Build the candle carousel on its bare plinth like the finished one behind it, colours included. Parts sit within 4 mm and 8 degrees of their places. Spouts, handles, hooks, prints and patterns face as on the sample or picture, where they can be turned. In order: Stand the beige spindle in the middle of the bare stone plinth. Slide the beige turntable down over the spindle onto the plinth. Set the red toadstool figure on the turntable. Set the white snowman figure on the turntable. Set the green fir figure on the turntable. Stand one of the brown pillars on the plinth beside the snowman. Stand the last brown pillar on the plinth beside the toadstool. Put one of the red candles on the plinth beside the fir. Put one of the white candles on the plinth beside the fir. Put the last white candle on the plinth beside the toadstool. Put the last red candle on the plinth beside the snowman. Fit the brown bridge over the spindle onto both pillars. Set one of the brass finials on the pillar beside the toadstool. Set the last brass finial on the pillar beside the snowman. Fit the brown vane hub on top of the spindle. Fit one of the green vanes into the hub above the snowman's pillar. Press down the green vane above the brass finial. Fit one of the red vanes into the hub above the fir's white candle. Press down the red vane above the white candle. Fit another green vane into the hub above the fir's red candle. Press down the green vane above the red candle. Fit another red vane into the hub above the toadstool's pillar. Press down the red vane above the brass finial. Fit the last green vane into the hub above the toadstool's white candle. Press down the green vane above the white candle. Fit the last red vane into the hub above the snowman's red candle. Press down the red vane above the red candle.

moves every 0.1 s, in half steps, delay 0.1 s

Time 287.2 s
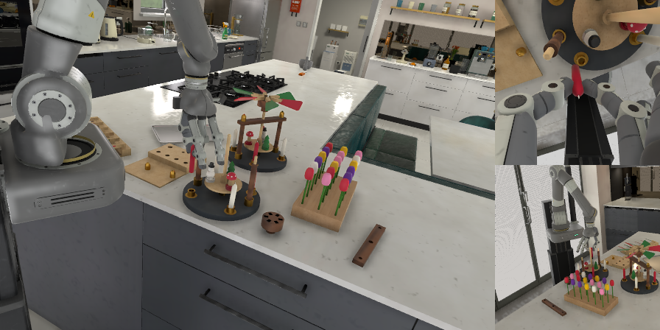C525 R475607478504600496561495421007t500484675i530596676m500514677r470599675e443464421

R504544486
R499524497
hold
R500502500
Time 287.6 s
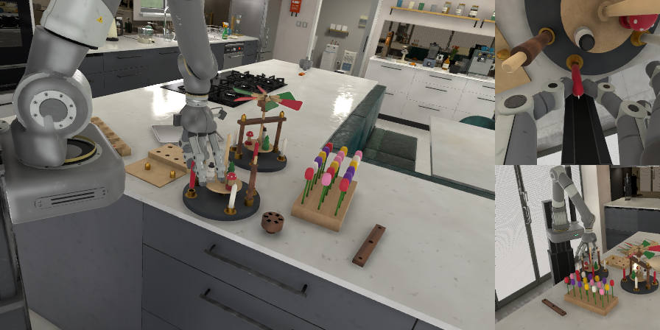C525 R476615475504600496561494421007t500484675i530596676m500514677r470599675e450467424

hold
hold
R498504499
R498510499501500498500
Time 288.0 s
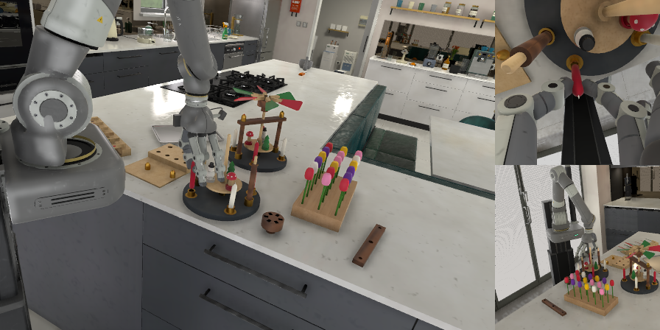C525 R476615475504600496561494421007t500484675i530596676m500514677r470599675e450467424

R500514500
R500512500
R500512500
R500512500
